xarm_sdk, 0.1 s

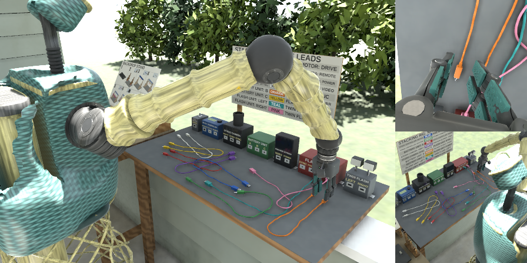R 704 -644 61, 9 -1 -100, 7 100 0, 35. Base. Camera -338 -1051 739, 64 67 -38, 71 -70 -2
arm.set_servo_cartesian([704.3, -644.1, 61.0, 179.9, 5.4, 176.1])
arm.set_gripper_position(262)
base.move(0.0, 0.0, 0.0)

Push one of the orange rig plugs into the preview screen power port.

arm.set_servo_cartesian([703.7, -644.3, 57.1, 179.9, 5.4, 176.4])
